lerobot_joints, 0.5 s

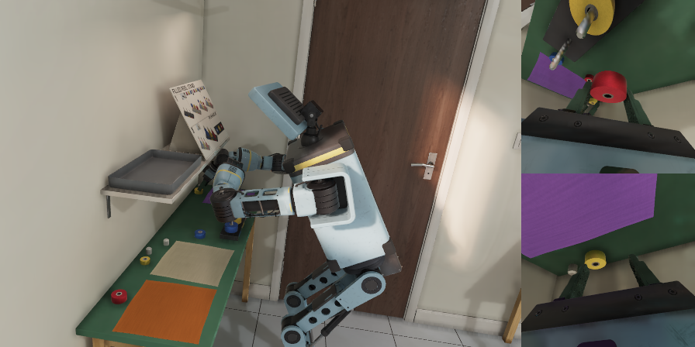R joints 75 50 -40 80 51 -69 22, 653 -446 56, 49 -4 -87, 9 100 0, 72. L joints 103 -1 -81 89 54 -72 37, 496 -177 128, 32 -43 -85, 80 60 -1, 57. Torso joints 369. Base. Camera 162 1384 804, 10 -94 -33, -99 -13 9
{"right_j1.pos": 75.4, "right_j2.pos": 50.2, "right_j3.pos": -40.2, "right_j4.pos": 79.8, "right_j5.pos": 50.7, "right_j6.pos": -69.3, "right_j7.pos": 22.4, "right_grip.pos": 65, "left_j1.pos": 103.0, "left_j2.pos": -1.2, "left_j3.pos": -81.3, "left_j4.pos": 89.3, "left_j5.pos": 54.5, "left_j6.pos": -72.0, "left_j7.pos": 36.9, "left_grip.pos": 52, "t1.pos": 368.8, "forward.pos": 0.0, "left.pos": 0.0, "turn_left.pos": 0.0}

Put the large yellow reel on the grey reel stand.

{"right_j1.pos": 76.6, "right_j2.pos": 49.5, "right_j3.pos": -39.8, "right_j4.pos": 74.8, "right_j5.pos": 50.1, "right_j6.pos": -68.1, "right_j7.pos": 21.2, "right_grip.pos": 65, "left_j1.pos": 104.3, "left_j2.pos": -7.6, "left_j3.pos": -82.1, "left_j4.pos": 91.7, "left_j5.pos": 56.1, "left_j6.pos": -74.0, "left_j7.pos": 37.5, "left_grip.pos": 47, "t1.pos": 368.6, "forward.pos": 0.3, "left.pos": -0.2, "turn_left.pos": 0.0}
